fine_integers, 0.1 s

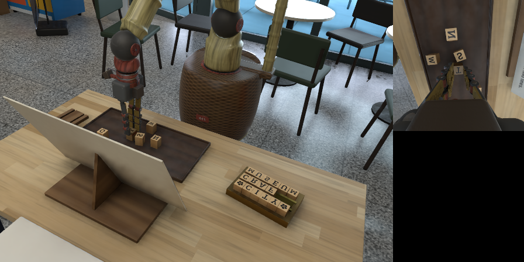R 570 -108 54, 0 0 -100, 100 -7 0, 25. Base. Camera 1265 405 668, -75 -30 -59, -42 90 7
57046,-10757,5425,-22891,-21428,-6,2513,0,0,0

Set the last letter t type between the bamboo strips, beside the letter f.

57097,-10737,7556,-22902,-21440,-23,27,1,2,0
